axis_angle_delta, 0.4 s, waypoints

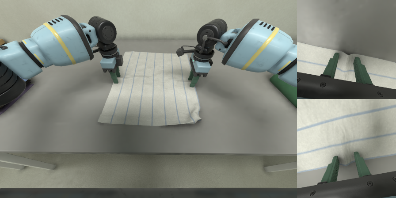R 619 -204 14, 1 0 -100, 100 -7 1, 36. L 644 153 14, 0 -1 -100, 100 -6 0, 36. Base. Head 0 52. Camera 227 0 372, 62 0 -78, 0 -100 0

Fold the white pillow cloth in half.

right position: 0.0 0.0 -0.2; rotation: -0.43 0.90 0.03 0.1; gripper: 2.6
left position: 0.0 0.0 -0.2; rotation: 0.85 0.52 0.02 0.4; gripper: 2.6
base: 0.0 0.0 0.0
